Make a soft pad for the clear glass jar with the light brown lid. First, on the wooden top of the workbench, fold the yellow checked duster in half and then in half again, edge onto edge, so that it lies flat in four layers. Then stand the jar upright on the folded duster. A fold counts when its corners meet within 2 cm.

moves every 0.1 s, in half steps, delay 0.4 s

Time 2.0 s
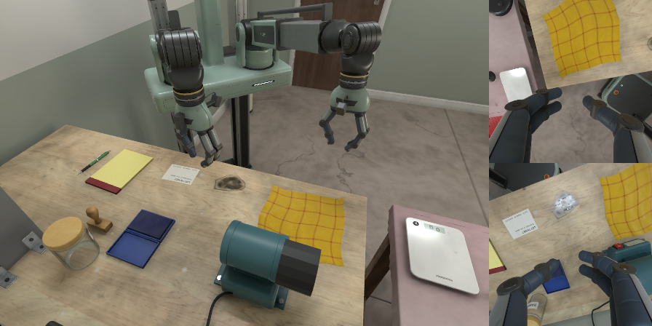C542 R472602366501600499582499442029t500474644i512520646m488520646e466547390 L562605383503599486418510557030t500527645i512479646m488479646e553550415

R562542501500546498500 L496536464496546491500i500497501m500497501
R559544500502546498500 L496538464496546489500
R560546502502546498500 L498540464496546489500
R557550500502548498500 L498544464496546489500
R559554500500548500500 L498546464498546488500
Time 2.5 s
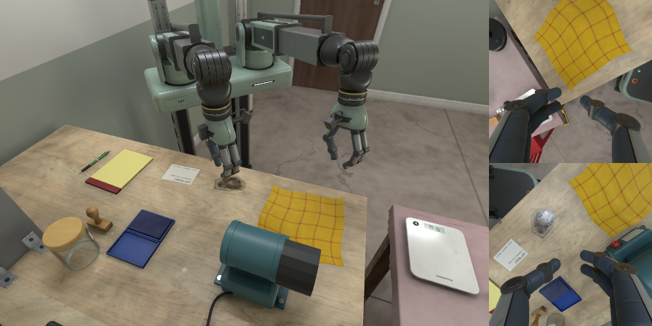C542 R486611366501600499554498416029t500476645i512523647m488523647e476554390 L561613374503598480446518582028t500523645i512478646m488478646e552556410

R557558500500548500500 L496552464498546488500
R557560500500548500500 L496554462498546488500
R555564500500548498500 L496560464499546488500
R555568500500546498500 L496562464499546488500
R553570501500546498500 L497566466502544489500
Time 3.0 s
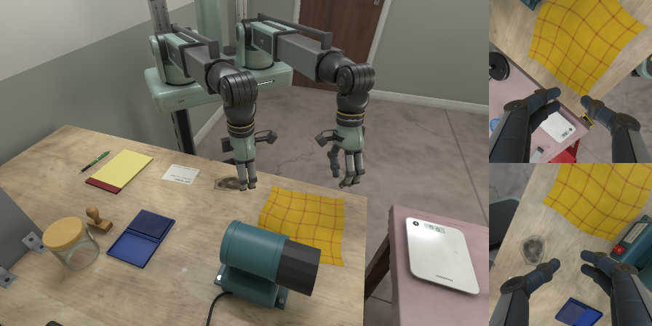C542 R499622366502600499523499403030t500476645i512523647m488523647e486563389 L561622366504597477478523595029t500524645i512477647m488477647e551564405

R551568501500542500500 L497566468500542490500
R543560501500536500500 L499558474500536492500
R533548499500528500500 L498544480501528494500
R521530502500518498500 L499528488501518496500
R508514500500510498500
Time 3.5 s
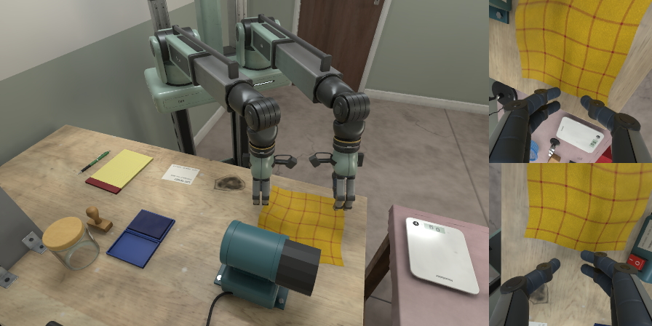C542 R511636366502600499488499401030t500476645i512523647m488523647e497575389 L560636358504597476512524596029t500524645i512477647m488477647e551575398

R502502502
hold
hold
hold
hold
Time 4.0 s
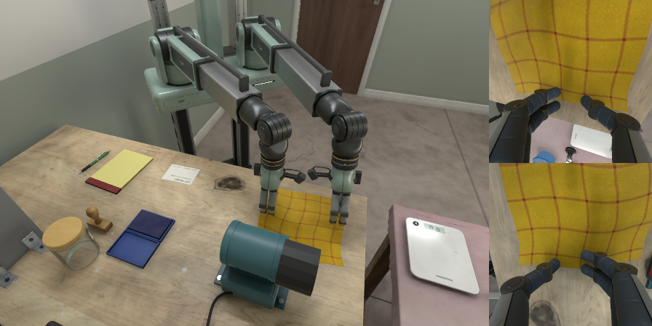C542 R516645366502600499472499404030t500476645i512523647m488523647e502583388 L560643354504597475529522593029t500524645i512477647m488477647e551583394

R498496500
L500496502
hold
R500496500
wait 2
R500498502
R500500502 L500500500
R502512502 L500512498
R502522502 L500522498
R502522500 L500522498
R498516502 L497514503
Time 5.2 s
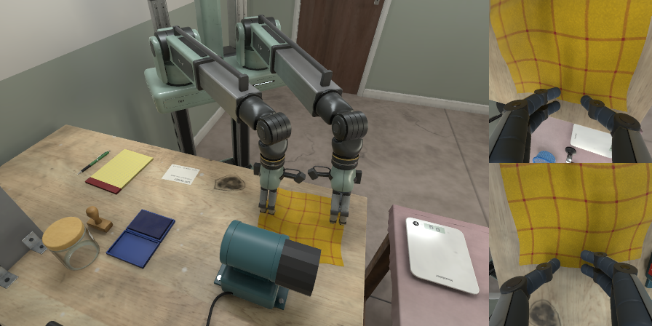C542 R516644366502600499472499404030t500476645i512523647m488523647e502582388 L560643355504597475529522593029t500524645i512477647m488477647e551583394

R486508509500498500500 L486508511504498499500
R468506521 L468504523509498502500t500501500
R446506534 L448504536513498503500
R432504545502496500500 L432502547518496506500
R421504552 L424502555520496506500t500504502
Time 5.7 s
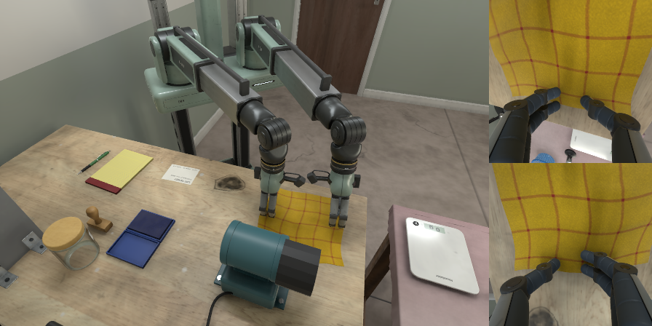C542 R517648366502600499472499404030t500476645i512523647m488523647e503585388 L560647355504597475529522593028t500523645i512477647m488477647e551586394

R418504554500496502500 L420504558522496508500
R417504552500496502500 L420504558522496508500
R423504551 L424504555522496506500t500504501
R433504543502496500500t500499501 L436504546519496504500
R450504533 L450502535515498503500
